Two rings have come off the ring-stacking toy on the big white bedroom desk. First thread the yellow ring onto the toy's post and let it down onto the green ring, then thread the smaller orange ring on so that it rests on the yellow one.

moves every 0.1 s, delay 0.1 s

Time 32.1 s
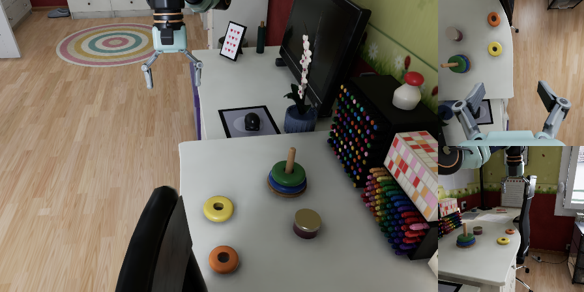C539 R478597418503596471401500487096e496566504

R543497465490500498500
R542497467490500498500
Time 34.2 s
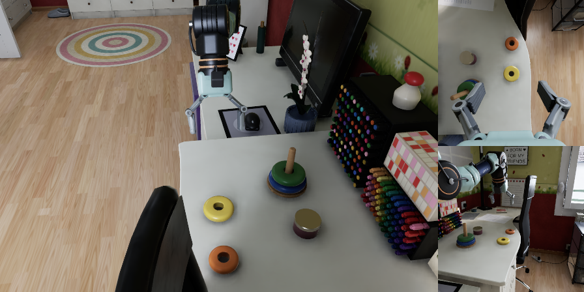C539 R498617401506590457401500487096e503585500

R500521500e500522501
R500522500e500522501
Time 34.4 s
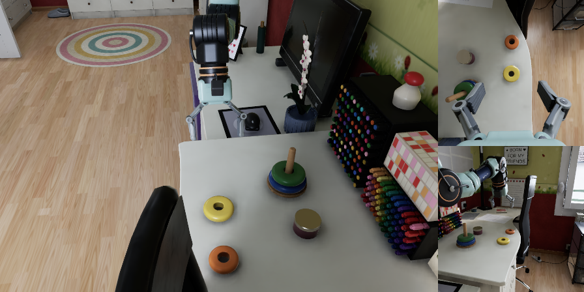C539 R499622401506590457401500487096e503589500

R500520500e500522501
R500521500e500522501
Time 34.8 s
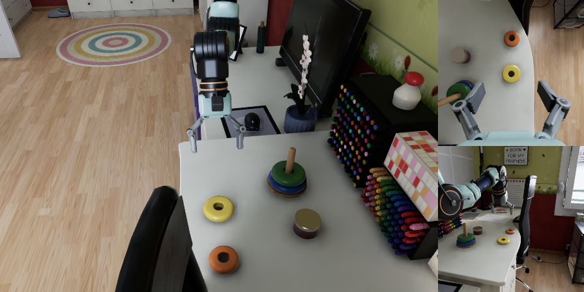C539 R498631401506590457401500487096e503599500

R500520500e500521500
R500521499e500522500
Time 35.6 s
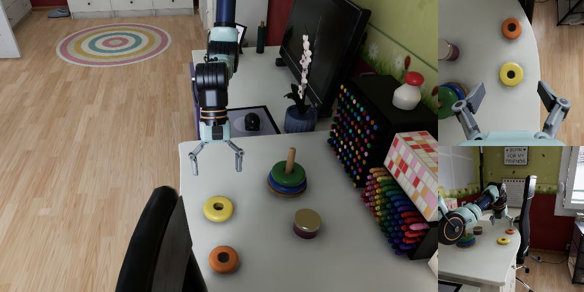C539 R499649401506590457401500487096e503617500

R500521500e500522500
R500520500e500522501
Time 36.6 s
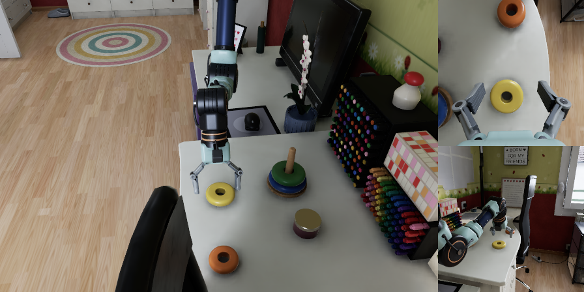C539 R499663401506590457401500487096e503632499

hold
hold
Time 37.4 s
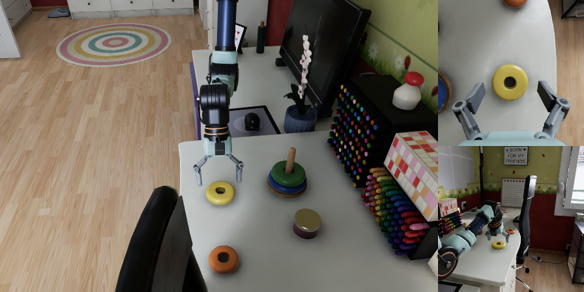C539 R500669412505590457401500487096e504637511

R501517492
R501513494
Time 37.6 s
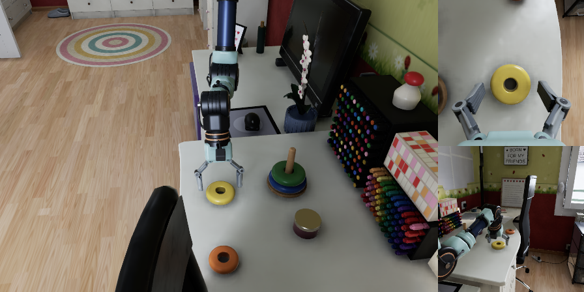C539 R500673410506590457401500487096e504637510

R501507497
R500502499499500500500
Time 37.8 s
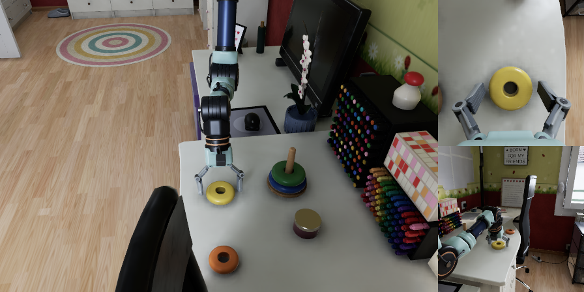C539 R501674410506590457401500487096e504637509

hold
R500500500500500500466
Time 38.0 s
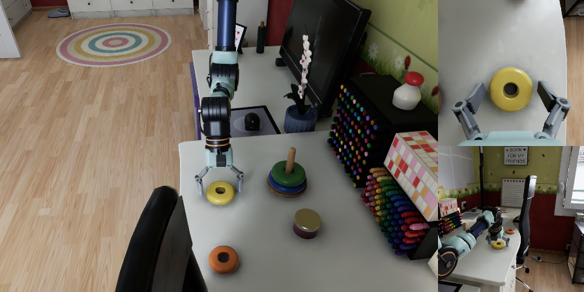C539 R501674410506590456401500487096e504637510

hold
hold
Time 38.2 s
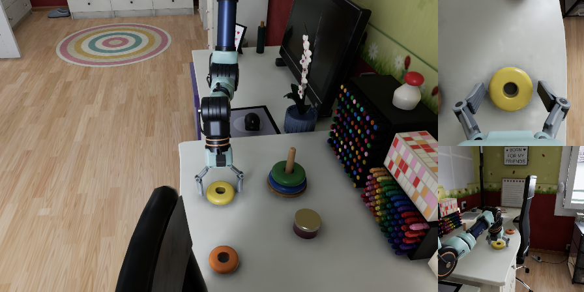C539 R501674410506590457401500487088e504637510

hold
R500501501
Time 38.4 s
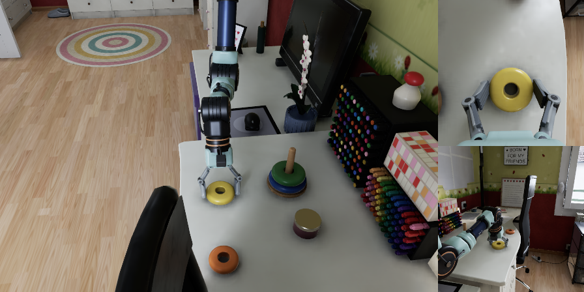C539 R501674410506590457401500487080e504637509

hold
hold
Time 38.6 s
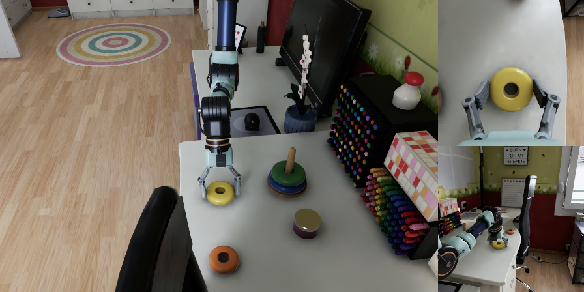C539 R501674410506590457401500487080e504637510

hold
R508488502500499500500
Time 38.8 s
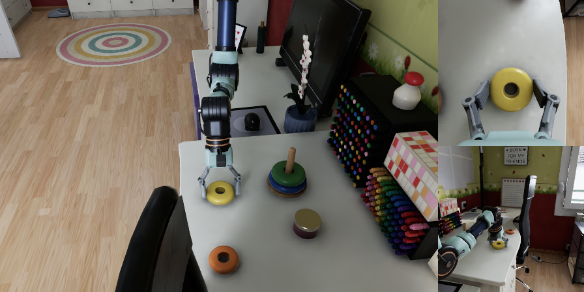C539 R501674410506590457401500487080e504637510

R517474504500497500500
R524462505500496500500
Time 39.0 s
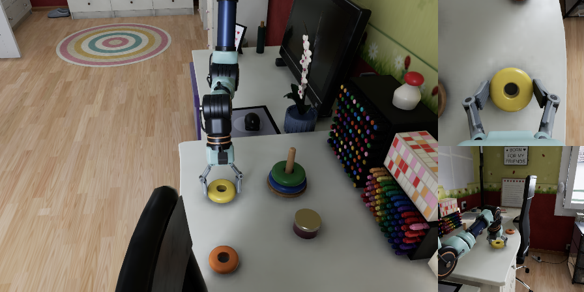C539 R504669411506590457401500485080e505637510

R528456505500495500500
R530452506500495500500
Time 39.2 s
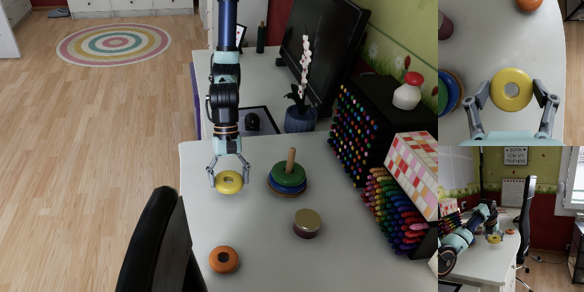C539 R510660412507590456402499482080e506636508

R532453506501495499500
R536457507501495499500
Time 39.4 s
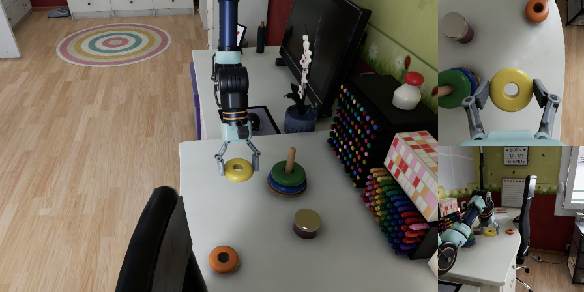C539 R516651413509590457402500479080e508635506

R542462508501494500500
R548471510500494500500
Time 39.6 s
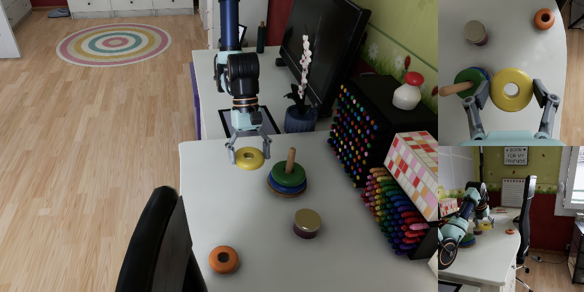C539 R524643415510590457403499475080e511634502

R551479511500494499500
R548488510500495499500
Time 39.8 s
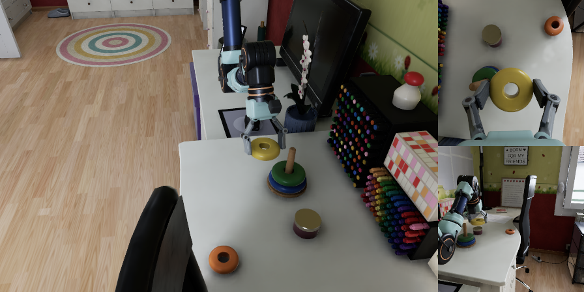C539 R534638418512590458404499471080e515633501

R543494509501496499500
R531499507501497500500
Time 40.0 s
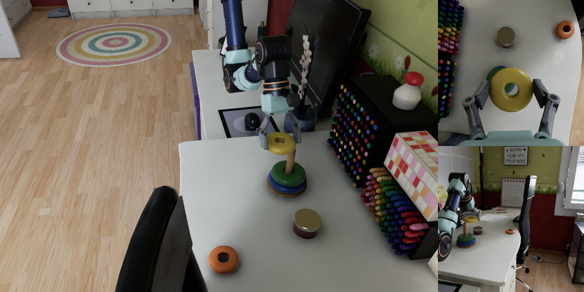C539 R545637420514590459405500468080e518632501

R521500505500498500500
R511500502
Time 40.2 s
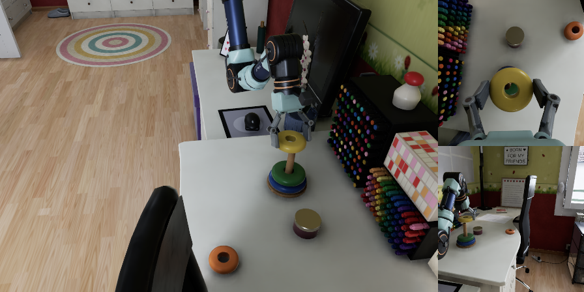C539 R548637421514590459406499467080e520632501

hold
hold
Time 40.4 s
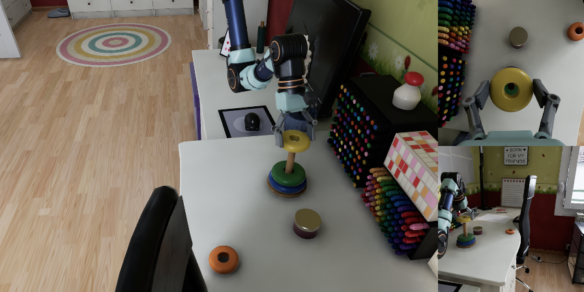C539 R550637421514590459406500467080e520632501

hold
R500505500
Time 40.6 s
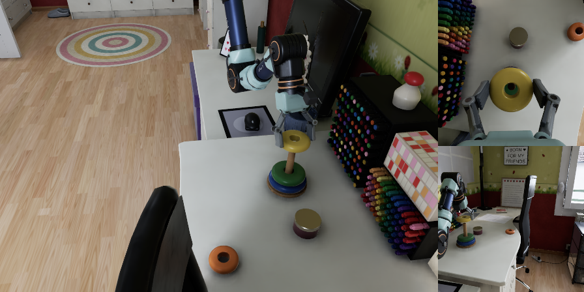C539 R549637421514590459406500467080e520632501

R500511499
R500515500
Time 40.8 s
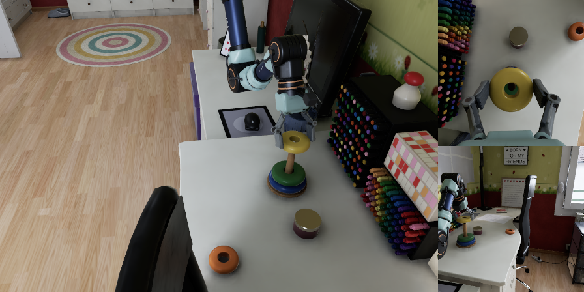C539 R549639421514590459406500467080e520632502

R500516500
R500523500
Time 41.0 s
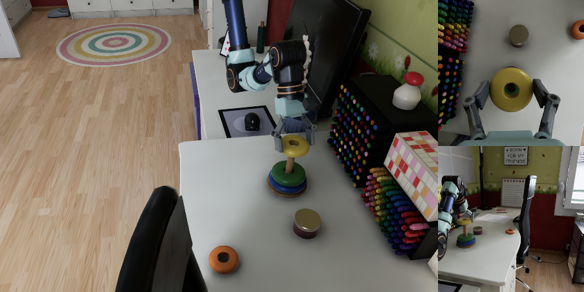C539 R549642421514590459406500467080e519633504

R500530500
R499532501
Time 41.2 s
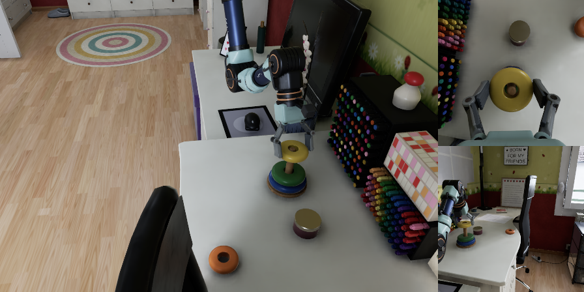C539 R550649420514590459406500467080e518635506

R499531501
R500525500
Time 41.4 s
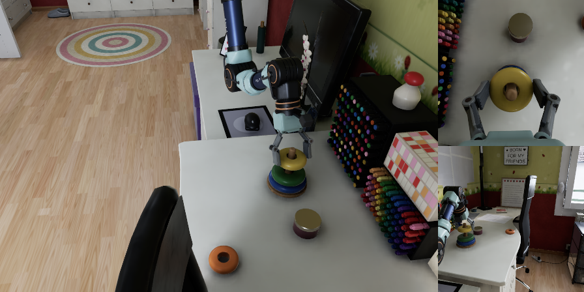C539 R549655421514590459406500467080e517636509

R500518500
R500509500
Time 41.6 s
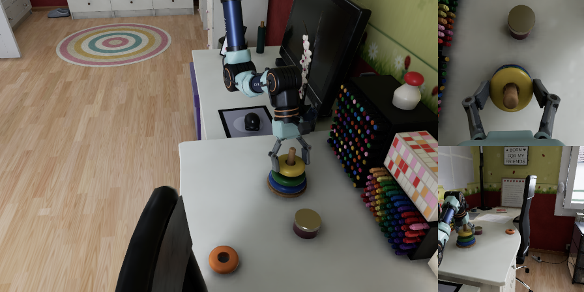C539 R549659420514590459406500467080e517636511

hold
hold
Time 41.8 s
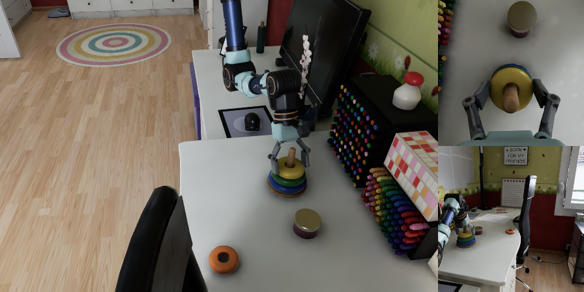C539 R549660420514590459406500467080e517637511

R500500500500499500516
hold
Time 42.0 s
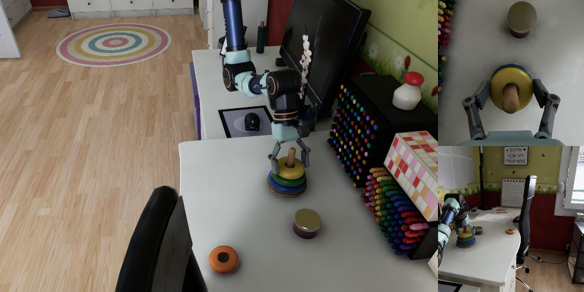C539 R549660420514590459406500467082e517637511

R500500500500500500500
hold
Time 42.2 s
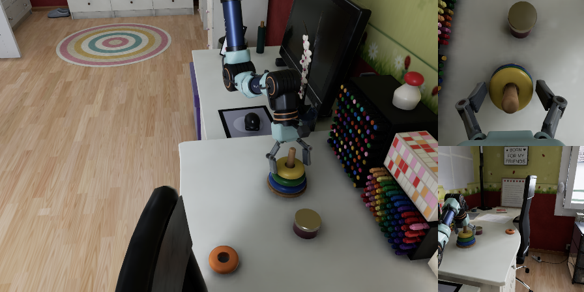C539 R549660420514590459406500467096e517637511

hold
hold
R500485500498502499500
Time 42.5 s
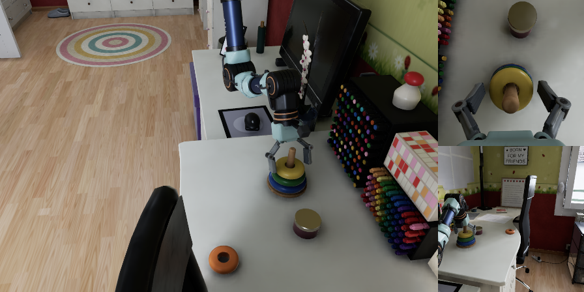C539 R549660420514590459406500467096e517637511

R499469498496504498500
R494458492493507498500
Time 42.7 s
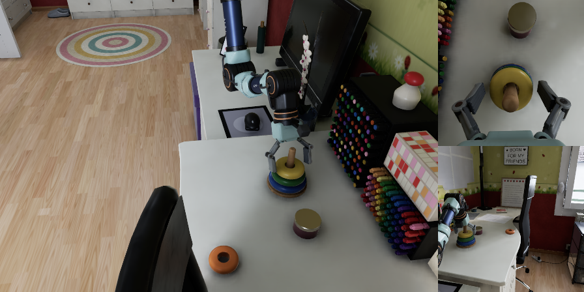C539 R549656421515589457405500468096e517636510

R487456484492509498500
R477468473491510498500
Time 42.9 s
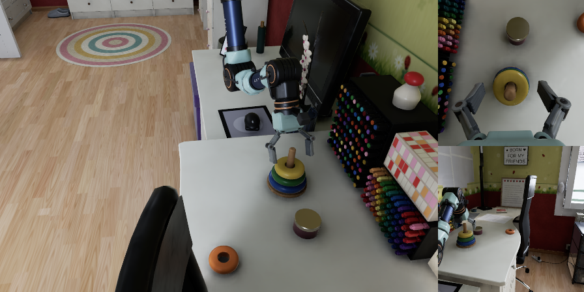C539 R548647419513586451404500473096e517635508

R469483463490511498500
R464500460492508499500
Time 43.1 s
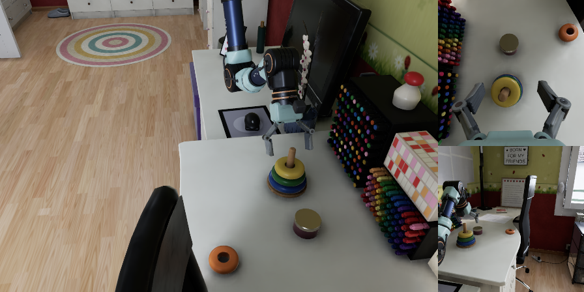C539 R543641412511583445402500481096e517634505

R463510459495505500500
R464517460497502500500
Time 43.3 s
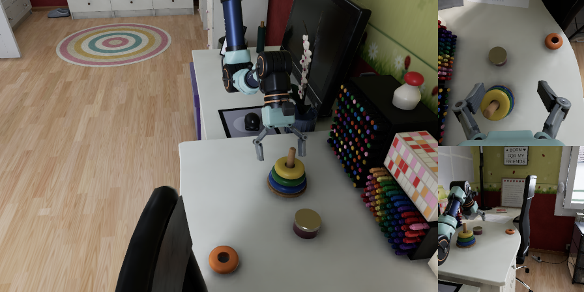C539 R535642404509580441401500486096e514633502

R465520461
R465522462
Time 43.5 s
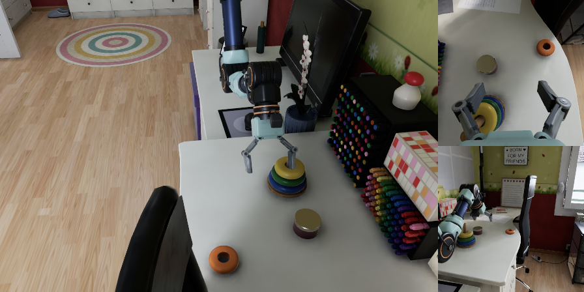C539 R528645395508579440401500487096e512631498

R465524461
R466524463
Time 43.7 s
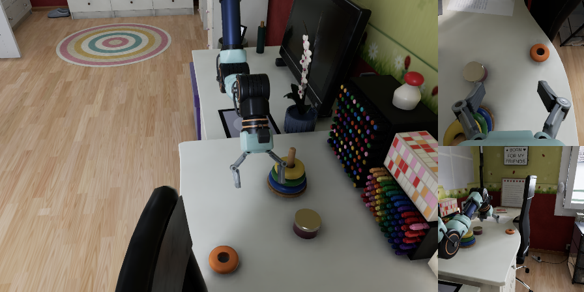C539 R521650387508579439401500487096e510629493

R467525464
R467524464
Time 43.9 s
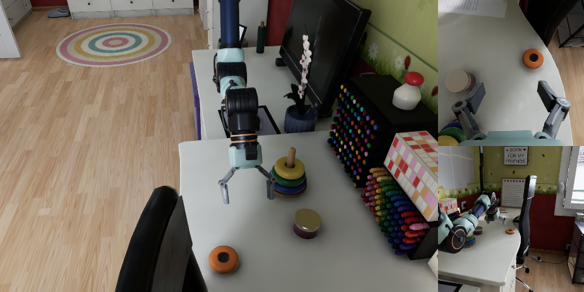C539 R514655379508579439401500487096e507625487

R470521467
R476517475
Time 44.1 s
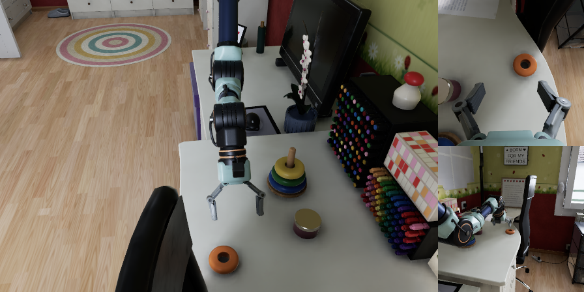C539 R507660371508579439401500487096e504621481

R484511484
R492506493
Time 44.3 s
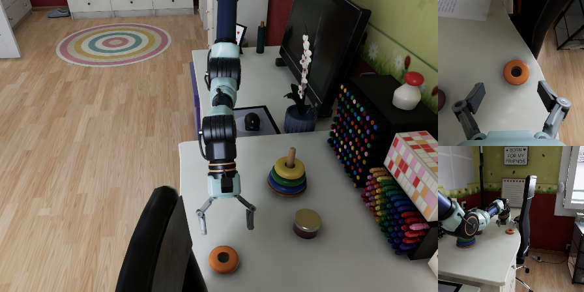C539 R503663366508579439401500487096e502617478

hold
hold
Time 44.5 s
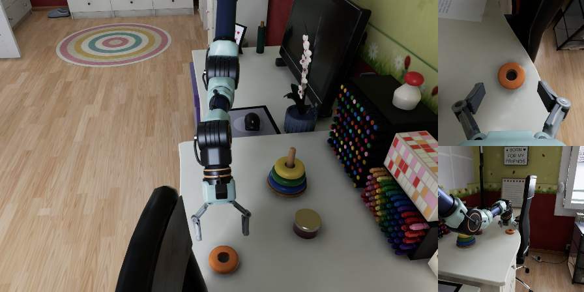C539 R501664365508579439401500487096e502617477

hold
R501508494
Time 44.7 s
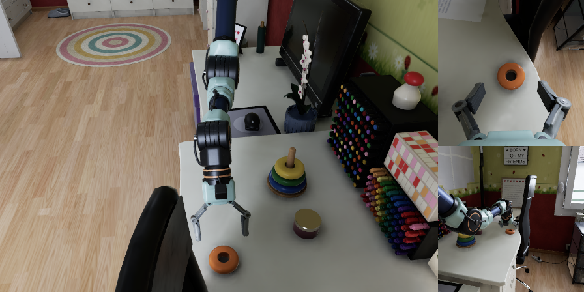C539 R501664365508579439401500487096e502617477

R502516489
R502519486
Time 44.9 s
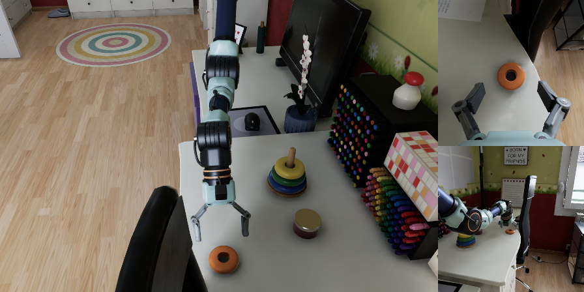C539 R502666364508579439401500487096e502614474

R502518487
R501514490
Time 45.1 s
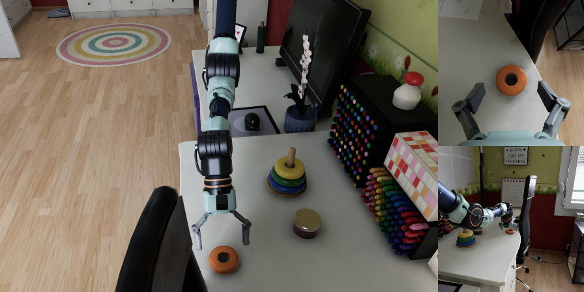C539 R502670361508579439401500487096e502610470

R501509493
R501505497
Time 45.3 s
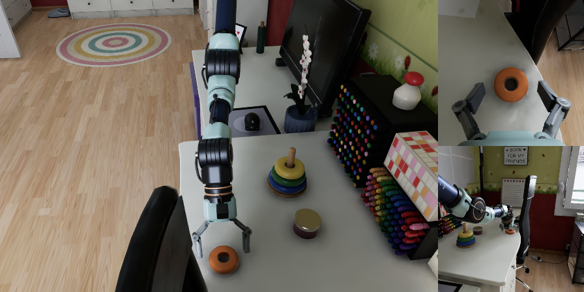C539 R502673359508579439401500487096e502606467

hold
R500500500
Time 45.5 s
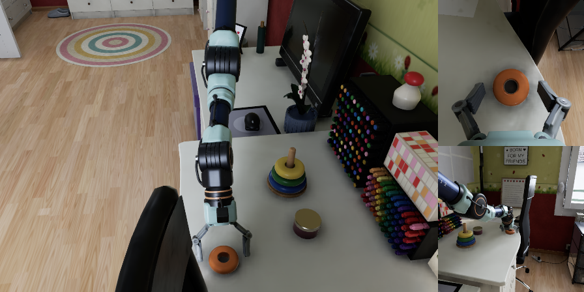C539 R502674358508579439401500487096e502605467

R500500500500500500460
R500500500500500500460
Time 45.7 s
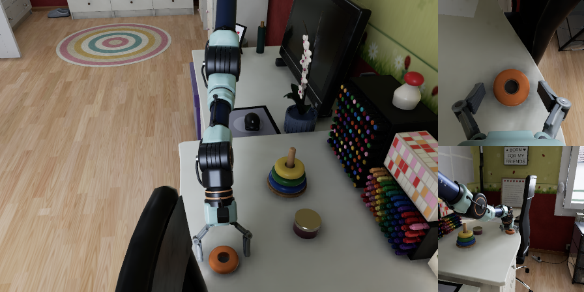C539 R502674358508579439401500487096e502605467

R500500500500500500460
R500500500500500500461
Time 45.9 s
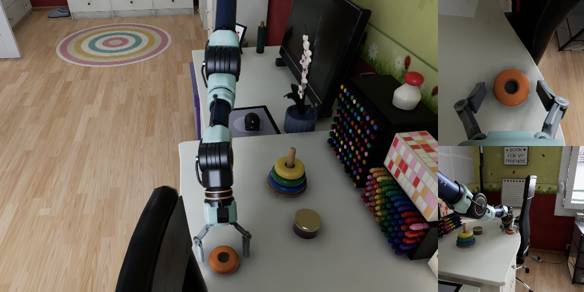C539 R502674358508579439401500487083e502605467

hold
hold
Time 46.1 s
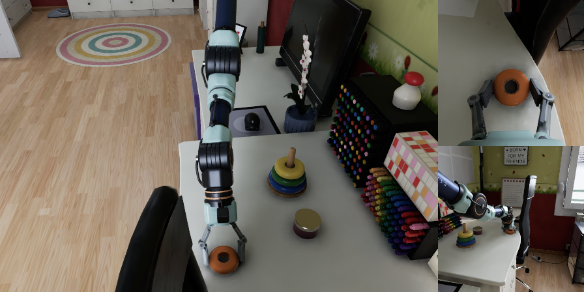C539 R502674358508579439401500487069e502605467

hold
hold
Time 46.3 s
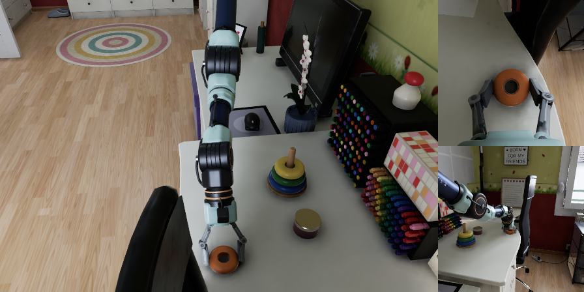C539 R502674358508579439401500487068e502605467

hold
hold
R503487503
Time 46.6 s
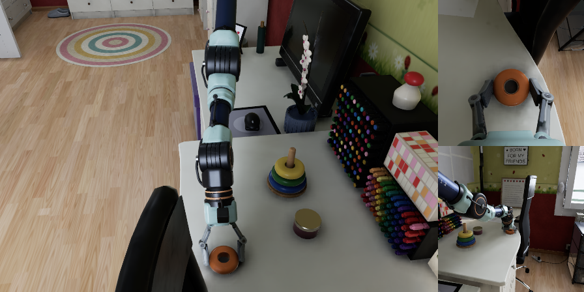C539 R502674358508579439401500487068e502605467

R507473509500499500500
R516466521500498500500
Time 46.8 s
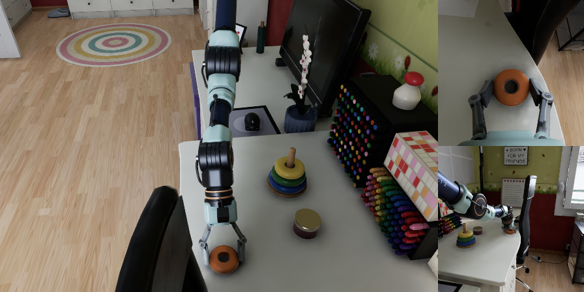C539 R503670359508579439401500487068e503610471

R523468531500496500500
R528471539500496500500
